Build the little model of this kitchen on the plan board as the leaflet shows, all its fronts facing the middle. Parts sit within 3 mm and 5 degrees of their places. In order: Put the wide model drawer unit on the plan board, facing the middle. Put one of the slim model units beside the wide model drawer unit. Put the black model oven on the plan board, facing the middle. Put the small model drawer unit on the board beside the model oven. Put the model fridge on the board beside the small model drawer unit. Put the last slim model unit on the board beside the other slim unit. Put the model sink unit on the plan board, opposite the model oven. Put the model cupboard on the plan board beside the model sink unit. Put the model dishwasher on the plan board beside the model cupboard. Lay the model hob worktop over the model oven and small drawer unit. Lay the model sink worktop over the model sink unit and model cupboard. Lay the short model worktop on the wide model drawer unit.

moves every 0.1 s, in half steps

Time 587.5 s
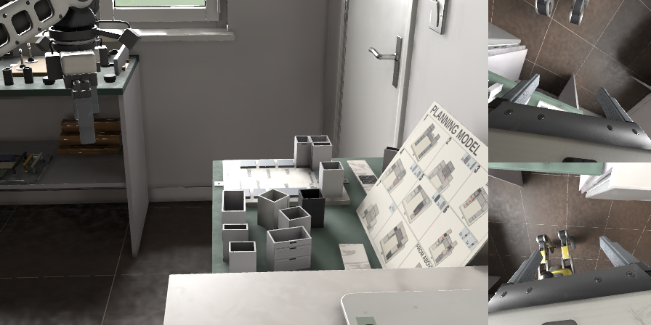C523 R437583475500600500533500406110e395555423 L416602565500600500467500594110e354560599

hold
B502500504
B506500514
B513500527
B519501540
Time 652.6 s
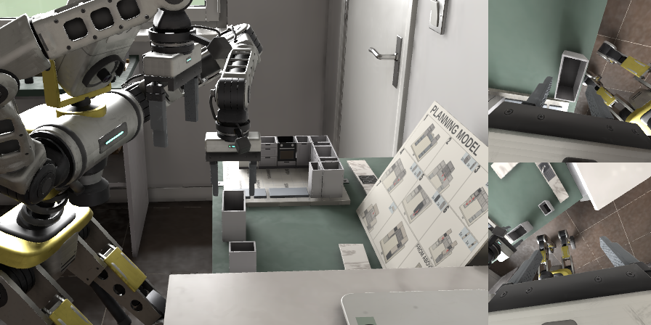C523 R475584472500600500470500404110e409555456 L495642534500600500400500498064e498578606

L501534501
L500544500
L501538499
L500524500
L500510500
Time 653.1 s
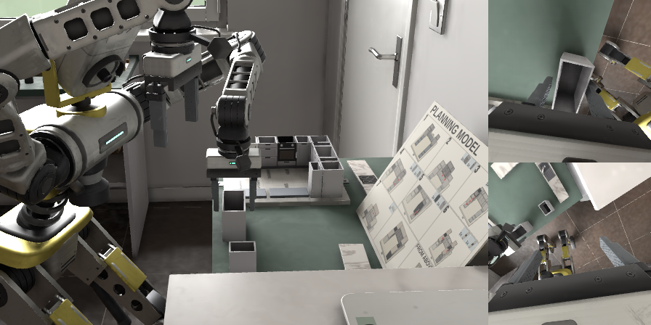C523 R475584472500600500470500404110e409555456 L495651534500600500400500498064e500582605

hold
hold
L500500500500500500480
hold
hold
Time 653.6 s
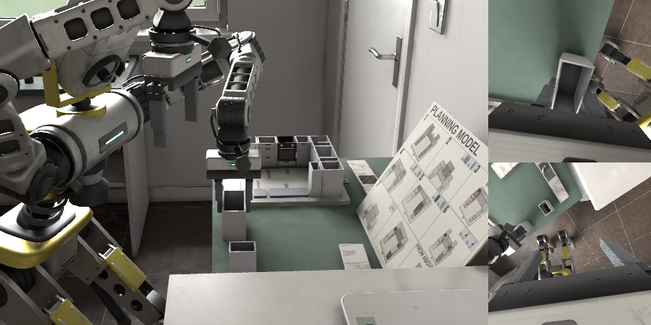C523 R475584472500600500470500404110e409555456 L495651534500600500400500498048e500582605

hold
L500500500500500500494
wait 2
L500482500
L503458503500502500500
L512424514500516500500
L523402531500534500500
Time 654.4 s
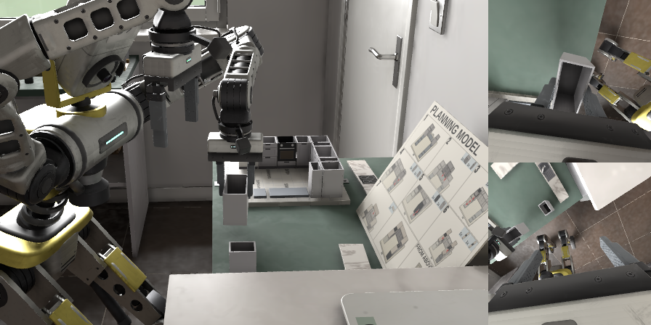C523 R475584472500600500470500404110e409555456 L497639536500600500400500507048e499580607

L543406553500562500500e488486555
L559426571500584500500e494504567
L566458581500596500500e500524569
L568488585501600499500e502536566
L568500585501600499500e501540562
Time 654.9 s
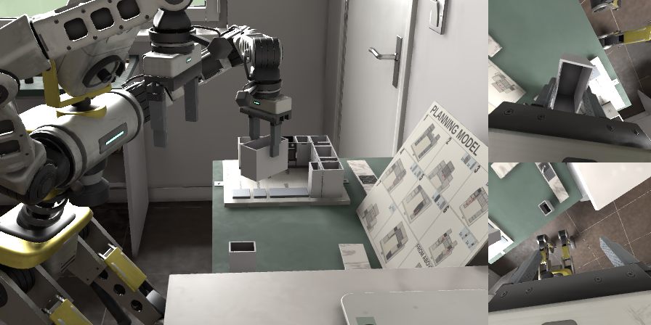C523 R475584472500600500470500404110e409555456 L513626557500600500438501578048e498583625

L568504582501598499500e498538557
L559520571501586499500e496536547
L546540556503568500500
L526564534503542500500
L510580513500518500500
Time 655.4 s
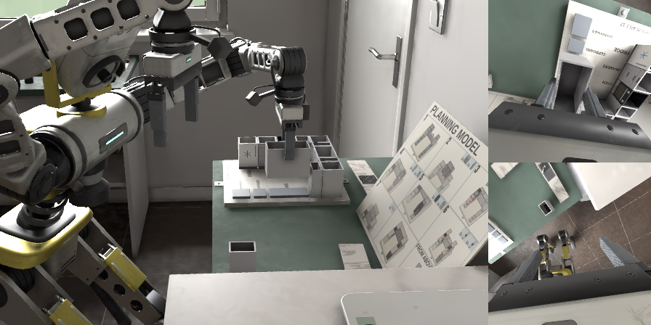C523 R475584472500600500470500404110e409555456 L526637572500600500494500600048e497593637

L503566503
L500538500
L499516499
hold
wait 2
L501500501
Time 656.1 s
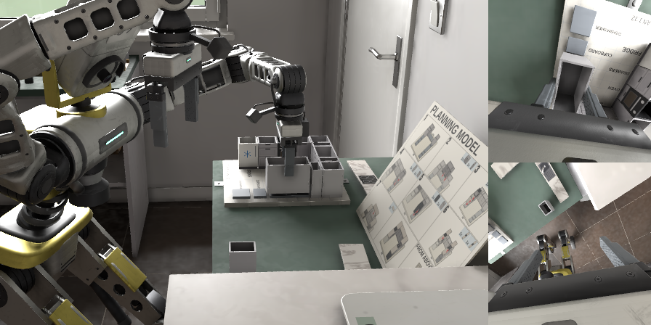C523 R475584472500600500470500404110e409555456 L526645572500600500495500600048e498598638

L506504500
L506508500
L503510500
L503510500
L500510500
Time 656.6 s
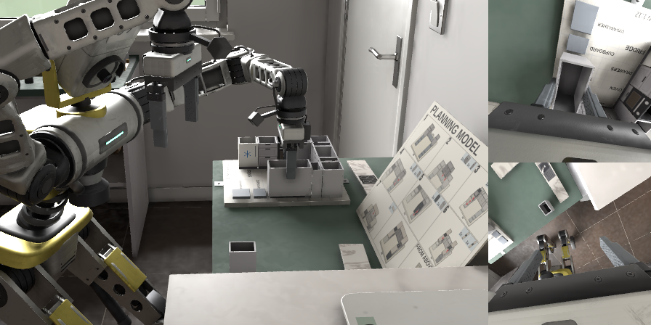C523 R475584472500600500470500404110e409555456 L527647572500600500495500600048e498599638

L500510500
L500506500
hold
hold
L500500500500500500512
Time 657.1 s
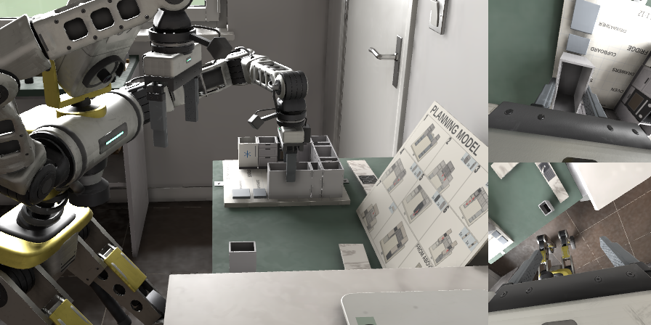C523 R475584472500600500470500404110e409555456 L527648572500600500495500600048e498599638

hold
hold
hold
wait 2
L500482500
L500462500
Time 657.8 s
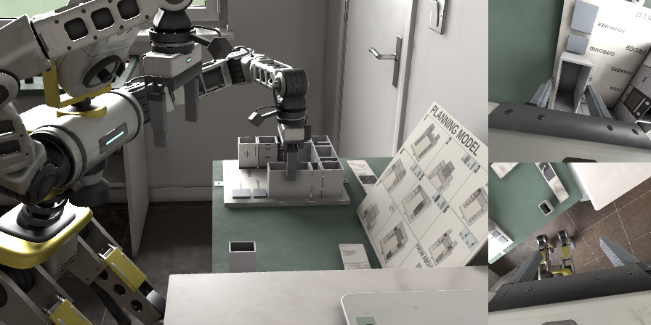C523 R475584472500600500470500404110e409555456 L527645572500600500495500600060e498599638

L499450499e496474496
L498450493500496500504
L491468472500484500500
L482490444500470500500
L472500411500454500500
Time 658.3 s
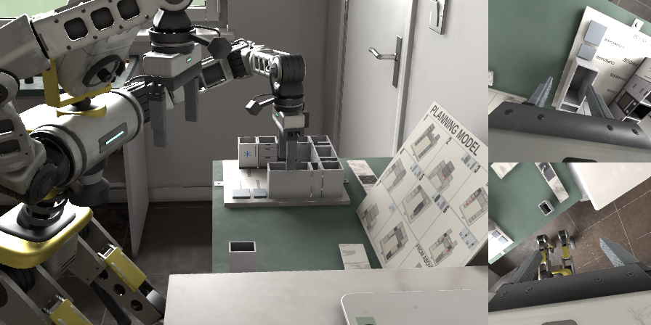C523 R475584472500600500470500404110e409555456 L524637563500600500478500598064e499593633

L466500389500442500500
L461500379500436500500e514472397
L461500376500434500500e505472391
L463502378499434499500e498478390
L463502378499436499500
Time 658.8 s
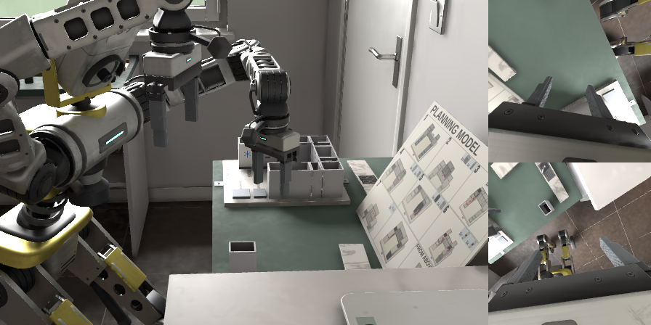C523 R475584472500600500470500404110e409555456 L514637530500600501426500568064e502587604

L461500379497436500500
L460500378497434500500
L463500378500434500500
L463500380500436500500
L467504396499444499500
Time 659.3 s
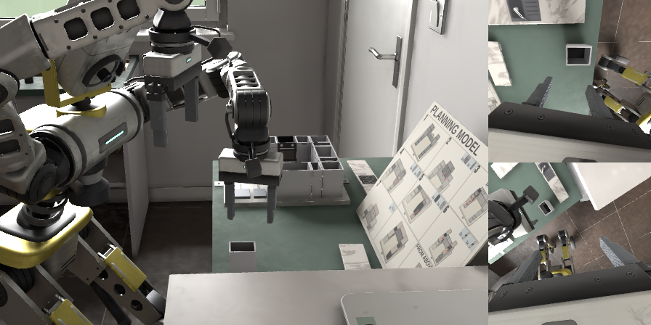C523 R475584472500600500470500404110e409555456 L503637497500600501401500514064e493587570

L475508417499454499500
L487516451499472499500
L497524480
L501516496
hold
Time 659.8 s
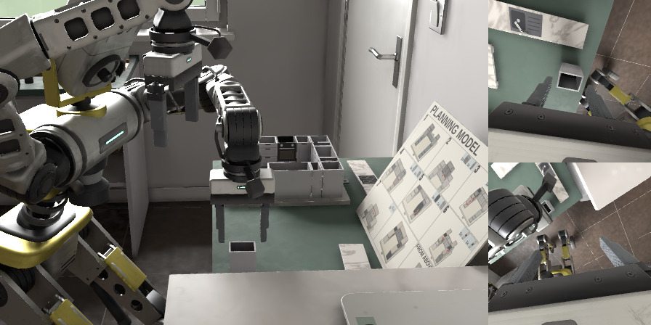C523 R475584472500600500470500404110e409555456 L500641487500600500400500497064e485591558

hold
L501500501500498500500
hold
hold
L500508500
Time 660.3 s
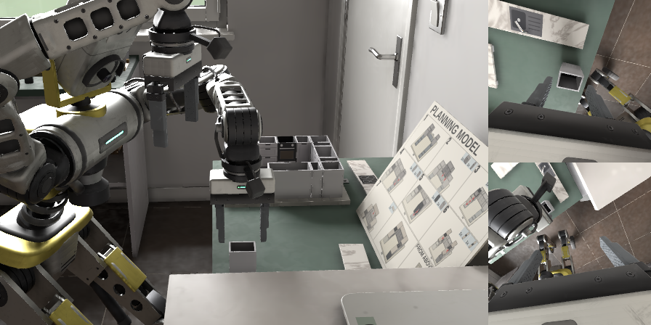C523 R475584472500600500470500404110e409555456 L500642488500600500400500496064e485591558

L500518500
L500532500
L500544500
L500538500
L500524500
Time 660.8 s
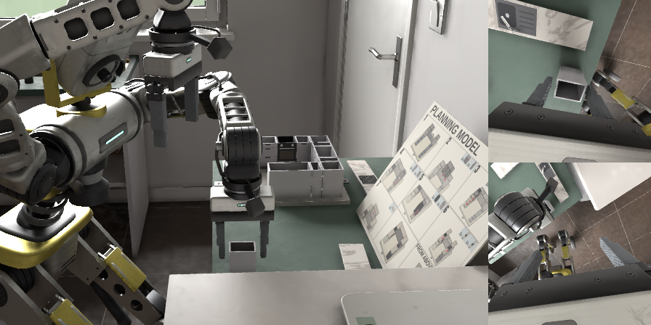C523 R475584472500600500470500404110e409555456 L500650488500600500400500496064e487594558

L500510500
hold
L500500500499500501480
L500500500
hold
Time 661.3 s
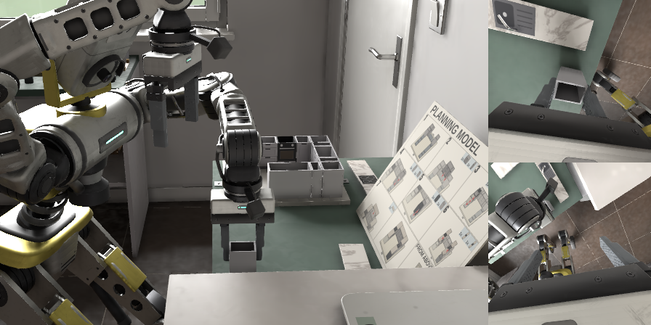C523 R475584472500600500470500404110e409555456 L500651488500600500400500496048e488595559

hold
L500500500500500500494
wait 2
L500482500
L500460503500502500500
L503428520500512500500
L505406544500524500500
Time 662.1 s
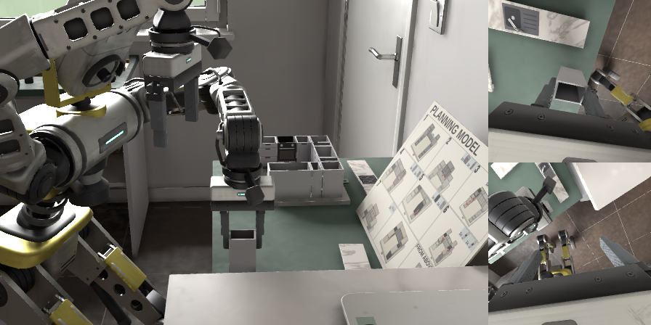C523 R475584472500600500470500404110e409555456 L500643489500600500400500500048e487591560

L508406578500542500500e525438577
L510424607500558500500
L512456626501564501500
L512484629501568501500
L512500629501570501500
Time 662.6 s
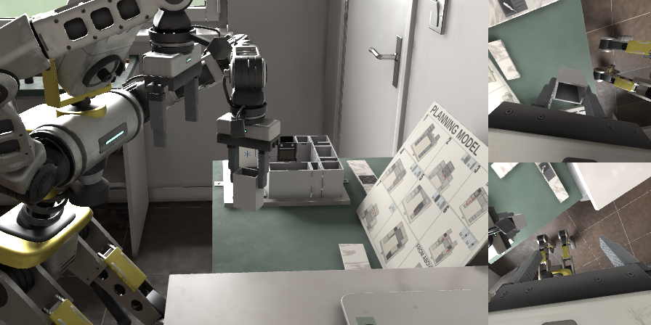C523 R475584472500600500470500404110e409555456 L503626518500600499413501550048e497580590

L513502630503570500500
L513502630503568500500e512518623
L513502630501568501500e500522620
L513502630501570501500e492530618
L513504624501568501500e483534612
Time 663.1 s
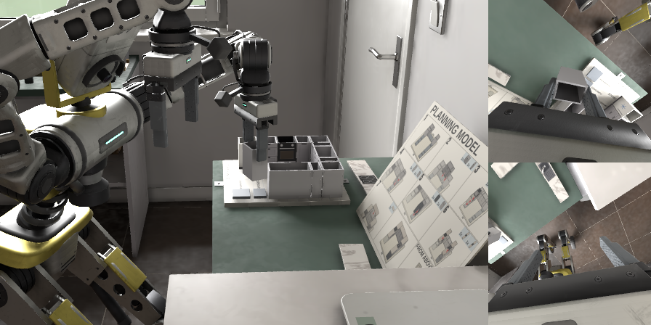C523 R475584472500600500470500404110e409555456 L507626553500600499462501592048e500586624

L510502605503556500500
L508506580503544500500
L505522547501526501500
L502544518501510501500
L501568504
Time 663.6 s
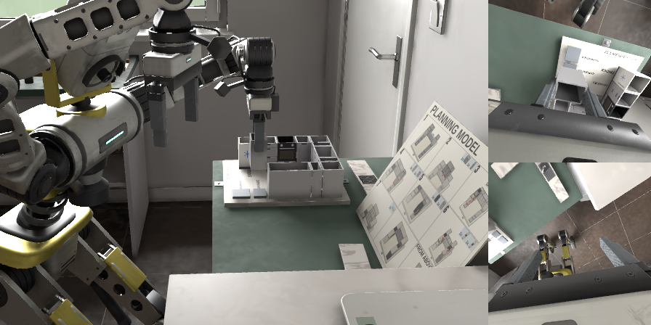C523 R475584472500600500470500404110e409555456 L508631571500600500495500600048e496594640

L500580500
L500562500
L500536500
L500516500
hold
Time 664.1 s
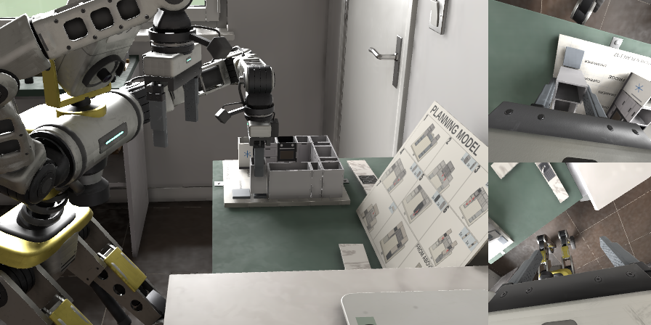C523 R475584472500600500470500404110e409555456 L508645571500600500495500600048e497600642

hold
hold
L501502499
L506506500
L506508500
L503510500
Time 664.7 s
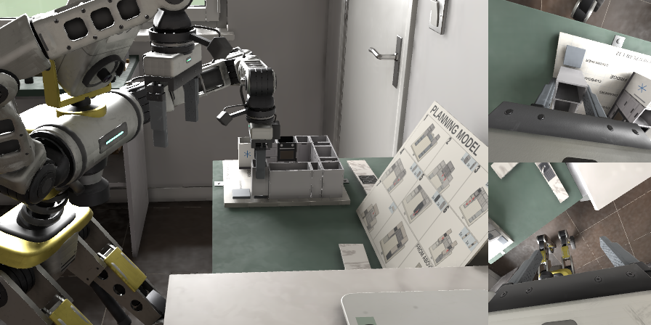C523 R475584472500600500470500404110e409555456 L509646571500600500495500600048e497601641

L500510500
L500510500
L500510500
hold
hold
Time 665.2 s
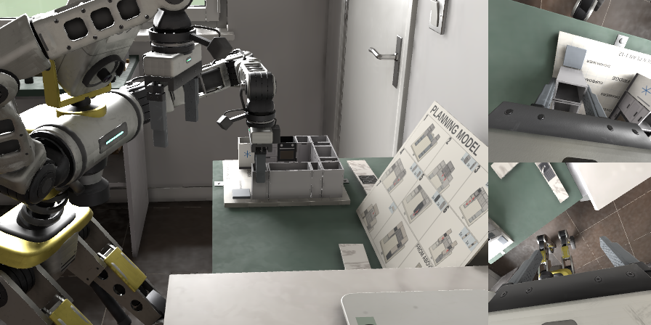C523 R475584472500600500470500404110e409555456 L509648571500600500495500600048e497602642

hold
L500500500500500500512
hold
hold
hold
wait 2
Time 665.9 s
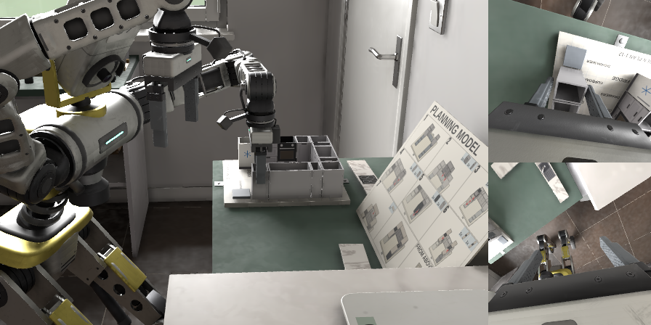C523 R475584472500600500470500404110e409555456 L509648571500600500495500600060e497602642

L500484500e497486500
L500464500
L500436500
L500416500
L500428500
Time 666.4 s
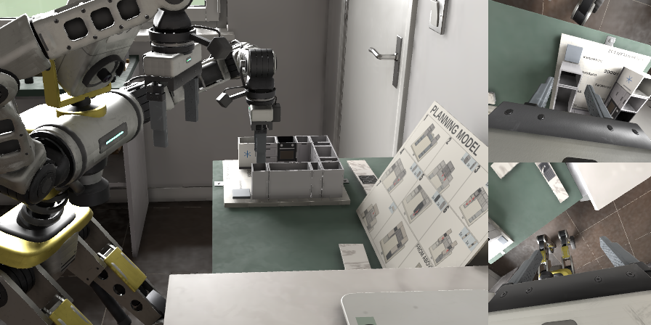C523 R475584472500600500470500404110e409555456 L509633571500600500495500600060e496596640

L500454500
L500480500
L500494500
L500500500
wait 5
L500502500
hold
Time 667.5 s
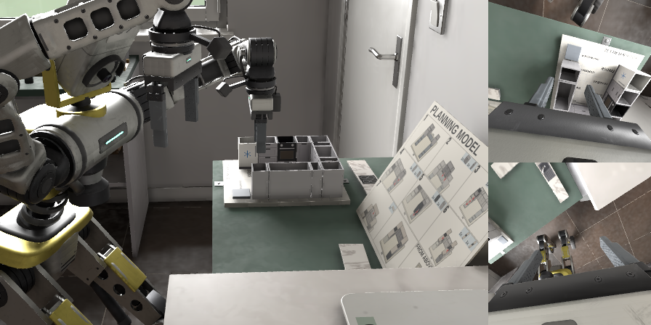C523 R475584472500600500470500404110e409555456 L509629571500600500495500600060e496594639

hold
hold
B505500503
B516500513
B532501525
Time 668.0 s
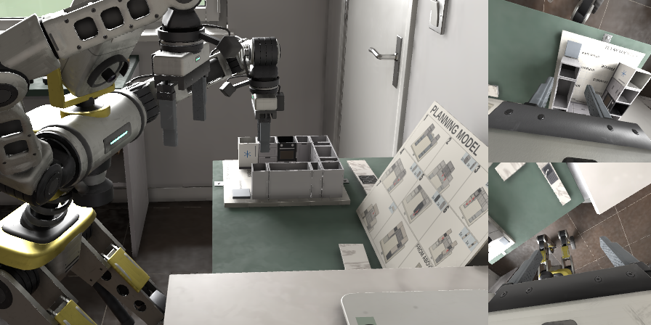C523 R481583473501600500473500404110e414555455 L513629573500600500492500600060e498594640

R506502500 B545501535
B552502541
L500500500 B552502542
B545502537
B533501527
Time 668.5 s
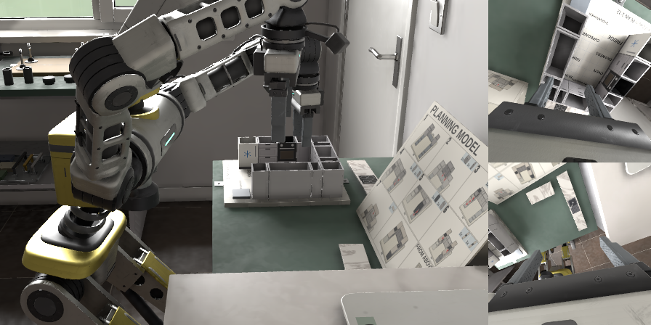C523 R519584479500600500487500401110e454555452 L536630582500600500478500598060e510594647

B517500514
L499498499
hold
hold
hold
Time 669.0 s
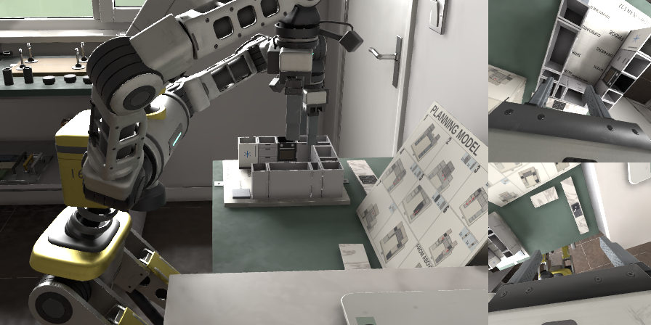C523 R521584480500600500489500401110e460555452 L537629583500600500476500597060e512594648

hold
L500502500500500500504
L507516498
L520532497
L551538494
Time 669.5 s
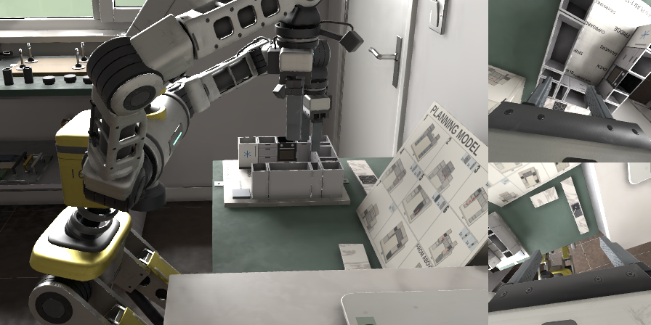C523 R521584480500600500489500401110e460555451 L541634583500600500476500597064e513595647

L583534489500498500500
L606520486
L616506484
L619500484e534496430
L617500485499498499500e534492419
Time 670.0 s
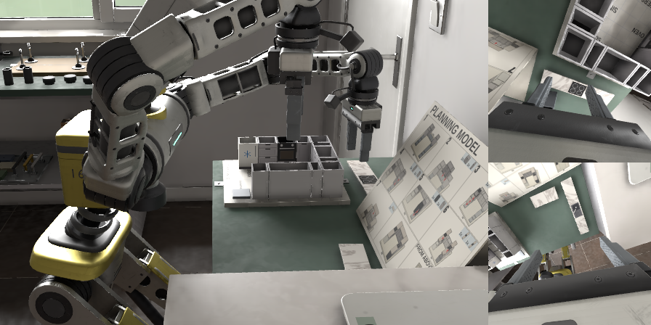C523 R521584480500600500489500401110e460555451 L570638579499600500475500597064e522597633

L604498487500498497500
L587498487
L578498489
L558500492
L538502495500498497500
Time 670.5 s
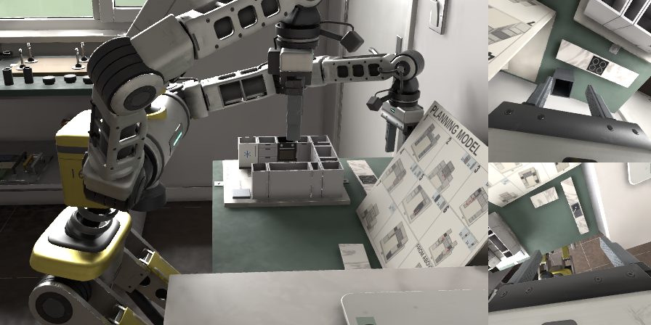C523 R521584480500600500489500401110e460555451 L591638576499600500474500597064e528597610

L530502495
L530502495
L527502495500500500500
L517510497e493510418
L507520498e497510463
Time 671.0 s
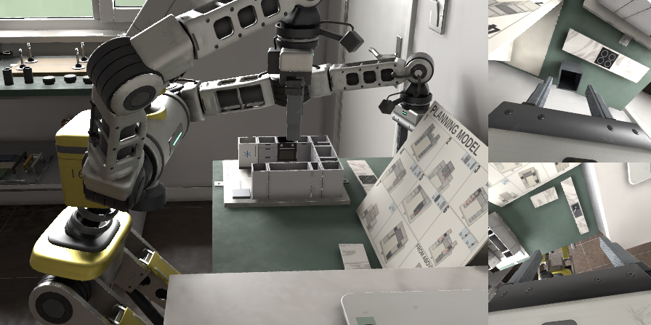C523 R521584479500600500489500401110e460555451 L597640575500600500474500596064e528599591

L506518503e500510492
Le501504499
hold
hold
L500502500
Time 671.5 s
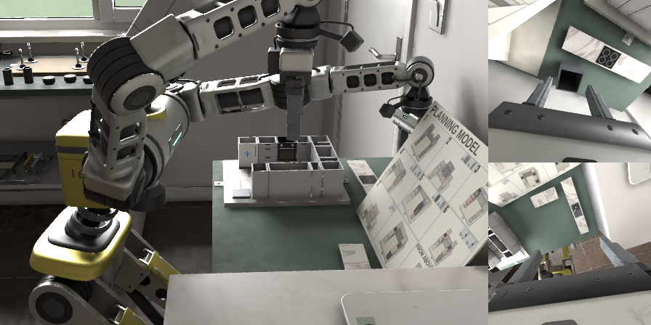C523 R521584480500600500489500401110e460555452 L597641575500600500474500596064e528600590

L501508499e503504511
L501516499e505508524
L500534500e511514541
L500546500
L500538500
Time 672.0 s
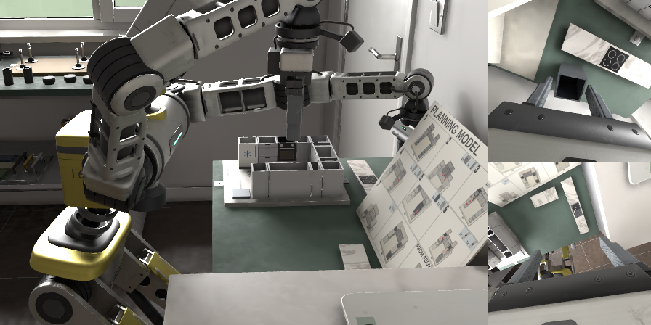C523 R521584480500600500489500401110e460555452 L597649575500600500474500596064e529603597

L500524500
hold
hold
hold
L500500500500500500480
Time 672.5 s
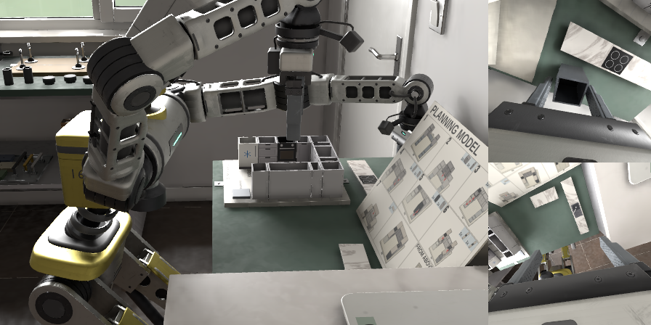C523 R521584480500600500489500401110e460555452 L597651575500600500473500596061e530605599

hold
hold
hold
L500500500500500500494
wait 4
L499500499
hold
hold
hold
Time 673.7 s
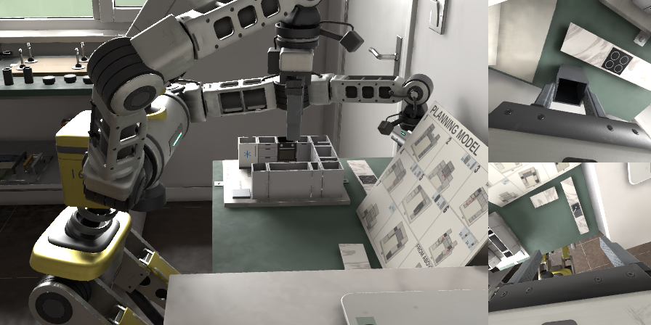C523 R521584480500600500489500401110e460555452 L597651575500600500474500596048e530604599

L500482500
L497462500500498500500
L486430500500490500500
L473408499500478500500
L455408498500462500500
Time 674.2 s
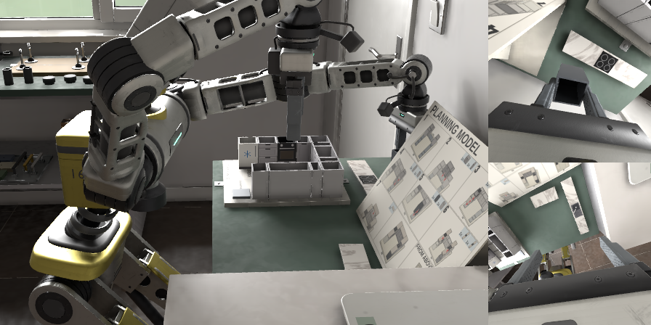C523 R521584480500600500489500401110e460555452 L594637575500600500465500594048e528597601

L439422497500450500500
L432430498499442501500e478450568
L419440497499432501500e466434567
L404450496499420501500e454426567
L395470496499412501500e452440567
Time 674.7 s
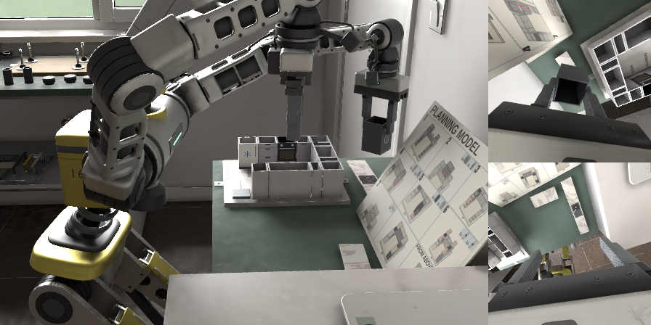C523 R521584480500600500488500401110e460555451 L574619574501600500419501558048e521581620

L392490496500410503500e456460563
L390500496500408503500e457470556
L388500495499404501500e455470549
L388500495499404501500e453468543
L388500495499404501500e450466535
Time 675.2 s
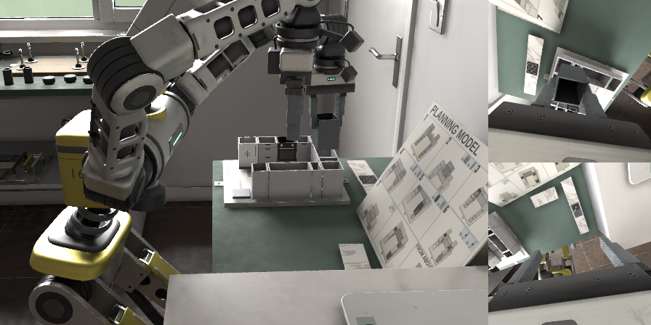C523 R521583480500600500489500401110e460555451 L544617573501600500403501474048e508571635

L387502493499404501500e448464528
L387500493499404501500e445462522
L387500493499402501500e441460515
L387500493500402503500e435460509
L394500495500410503500e448472508
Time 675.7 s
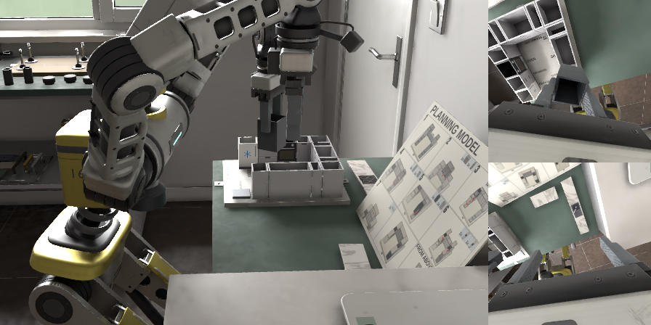C523 R521584480500600500488500401110e460555451 L513618571501600500461500408048e492561640

L407500496499420501500e472490512
L433510497499442501500e497504509
L466524498499470501500e516514504
L487548496500488503500e525516500
L497574497
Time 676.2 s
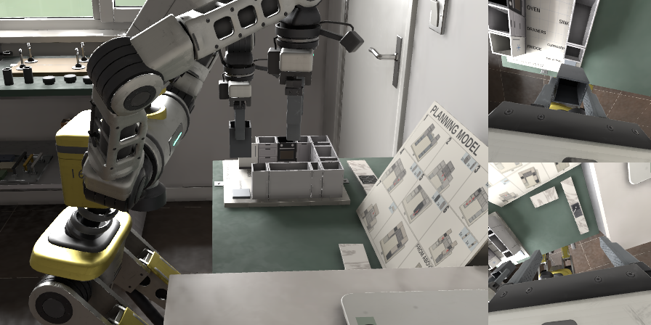C523 R521584480500600500488500401110e460555451 L498624571500600500505500400048e491562642

L500588500500500500500
L500590500
L500572500
L500544500
L500520500
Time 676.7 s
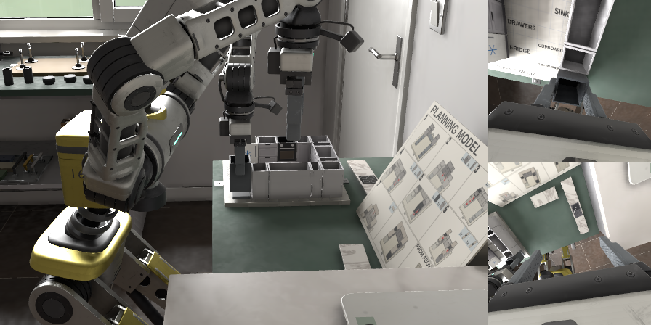C523 R521584480500600500489500401110e460555452 L498643571500600500505500400048e499565639

hold
hold
L500500500
L501502499
L504506499
L506510500
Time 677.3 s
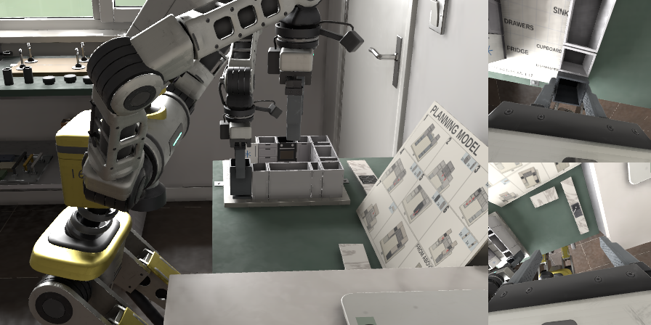C523 R521584480500600500489500401110e460555452 L498645571500600500505500400048e499565638

L503510500
L500510500
L499512501
L500510500
hold
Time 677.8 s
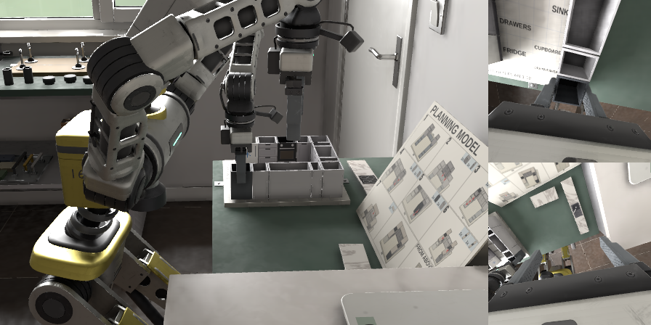C523 R521584480500600500489500401110e460555452 L498648571500600500505500400048e501566637

L500500500
hold
hold
L500500500500500500512
hold
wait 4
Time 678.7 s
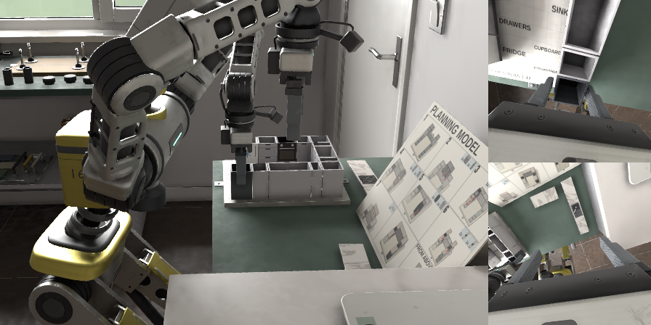C523 R521584480500600500489500401110e460555452 L498648571500600500505500400060e501566637

L500480500
L500460500
L500444500
L504440501500504500504e473490516
L528460508500516500500
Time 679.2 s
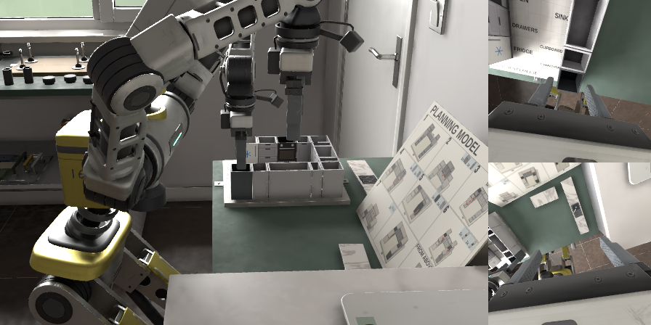C523 R521584480500600500489500401110e460555452 L499637571500600500504500400064e496564641

L557486516500530500500
L589500526500548500500
L614502532500562500500
L625502535501570499500e530546515
L629502536501572499500e527536504
